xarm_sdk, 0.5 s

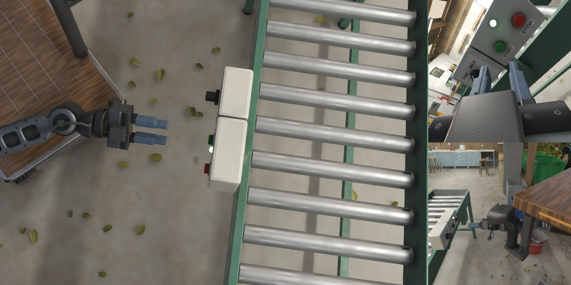R 787 201 946, 71 70 0, 50 -50 -71, 31. Camera 1087 37 2033, -18 22 -96, 61 79 6
arm.set_servo_cartesian([787.0, 200.6, 945.7, -90.2, -45.1, -45.1])
arm.set_gripper_position(278)

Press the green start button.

arm.set_servo_cartesian([786.0, 199.7, 945.8, -90.3, -45.1, -44.9])
arm.set_gripper_position(847)
